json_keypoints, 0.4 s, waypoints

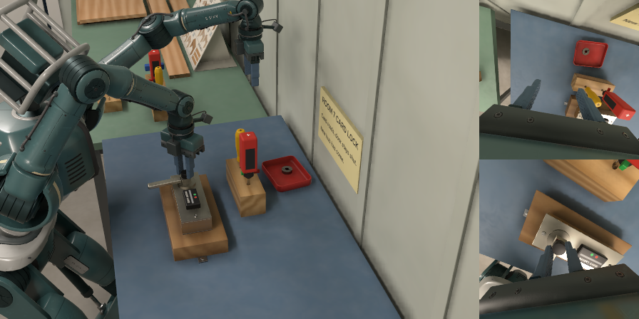R 378 66 969, 0 1 -100, 84 -54 0, 25. L 550 334 1122, 0 0 -100, 28 -96 0, 70. Base. Camera 621 -1318 1932, -6 83 -55, 100 5 -2
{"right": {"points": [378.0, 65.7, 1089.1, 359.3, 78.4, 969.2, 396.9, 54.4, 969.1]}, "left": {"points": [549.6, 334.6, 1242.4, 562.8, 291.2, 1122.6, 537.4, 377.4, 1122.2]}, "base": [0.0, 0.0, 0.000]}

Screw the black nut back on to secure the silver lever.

{"right": {"points": [378.3, 65.9, 1087.2, 353.1, 82.2, 967.2, 403.6, 50.6, 967.1]}, "left": {"points": [550.1, 334.7, 1242.0, 563.2, 291.3, 1122.2, 537.8, 377.5, 1121.9]}, "base": [0.0, -0.1, 0.000]}
